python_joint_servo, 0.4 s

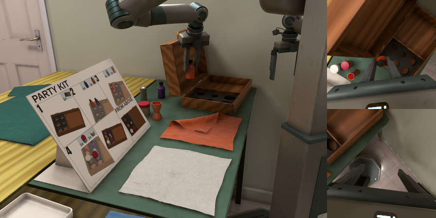R joints 1 27 -23 128 28 -115 38, 372 -239 130, 0 0 -100, 0 -100 0, 128. L joints 52 47 -84 128 42 -86 81, 474 207 191, 25 0 -97, 1 -100 0, 37. Torso joints 944. Base. Camera -759 732 558, 88 -28 -39, -31 -95 -3
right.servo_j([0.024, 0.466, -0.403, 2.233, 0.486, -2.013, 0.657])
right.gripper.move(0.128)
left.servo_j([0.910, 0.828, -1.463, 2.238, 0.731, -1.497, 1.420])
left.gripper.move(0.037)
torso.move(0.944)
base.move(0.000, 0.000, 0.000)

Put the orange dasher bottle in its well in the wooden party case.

right.servo_j([0.023, 0.467, -0.402, 2.235, 0.486, -2.013, 0.658])
left.servo_j([0.830, 0.730, -1.512, 2.097, 0.614, -1.427, 1.430])
left.gripper.move(0.026)
